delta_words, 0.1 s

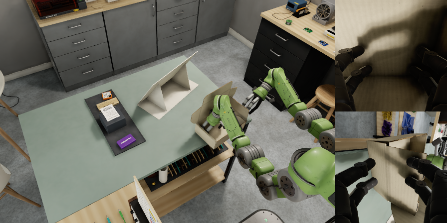R 474 1102 1004, -61 63 -48, -49 -78 -39, 48, tips 18 -32 147, 18 32 147, -18 32 147, -18 -32 146. L 270 1195 932, -7 99 11, -83 1 -56, 82, tips 18 48 147, 18 -50 146, -18 -41 147, -18 41 147. Base. Camera 2075, 1 75 67, 100 -1 0

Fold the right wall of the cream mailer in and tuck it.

R left 2 down 2 away 1 tipaway 0 open 1t500500500i500501500m500501499r500500500 L down 22 near 4 tipaway 0 open 1i500500502m500500500r500500500 B500500500
